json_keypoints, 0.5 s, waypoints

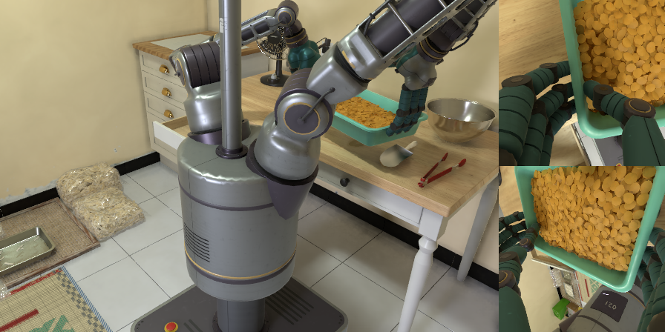R 557 -93 1017, 13 59 -80, -16 -78 -60, 202, tips 0 -118 231, 37 123 231, 0 121 231, -37 120 232. L 603 205 939, 37 -22 -90, -38 -92 7, 0, tips 0 16 230, 37 -25 238, 0 -9 235, -37 -3 233. Camera -660 -755 1491, 59 64 -49, 74 -68 0
{"right": {"points": [541.6, -163.5, 1112.6, 575.2, -6.2, 1083.8, 538.9, -179.2, 950.0], "thumb": [0.0, -117.9, 231.4], "index": [36.8, 122.6, 231.2], "middle": [0.0, 121.2, 231.1], "ring": [-36.8, 120.2, 231.6]}, "left": {"points": [558.7, 231.3, 1047.0, 599.2, 196.0, 939.3, 606.8, 214.4, 938.0], "thumb": [0.0, 16.1, 230.1], "index": [36.8, -25.2, 237.9], "middle": [0.0, -9.3, 234.5], "ring": [-36.8, -3.1, 233.1]}}

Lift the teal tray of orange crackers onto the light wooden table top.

{"right": {"points": [617.6, -58.3, 1053.0, 630.6, 100.3, 1027.0, 620.2, -67.2, 892.0], "thumb": [0.0, -118.0, 231.2], "index": [36.9, 109.5, 236.2], "middle": [0.0, 110.0, 235.3], "ring": [-36.9, 109.9, 235.5]}, "left": {"points": [576.6, 320.6, 985.5, 625.6, 294.7, 878.6, 630.4, 314.1, 878.0], "thumb": [0.0, 0.4, 222.7], "index": [36.9, -5.3, 230.1], "middle": [0.0, 5.9, 228.9], "ring": [-36.9, 5.5, 229.5]}}
